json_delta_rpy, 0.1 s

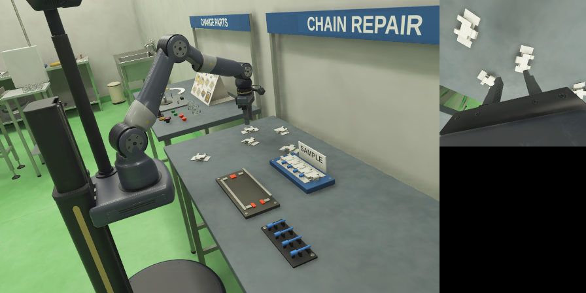R 594 148 100, 1 0 -100, -66 -76 0, 46. Base. Camera 58 -1118 614, 26 87 -41, 92 -35 -15

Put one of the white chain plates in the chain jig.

{"arm": {"position": {"x": -2.7, "y": -3.8, "z": -1.2}, "rotation": {"roll": -0.5, "pitch": 0.1, "yaw": 10.3}, "grip": 0.49}}
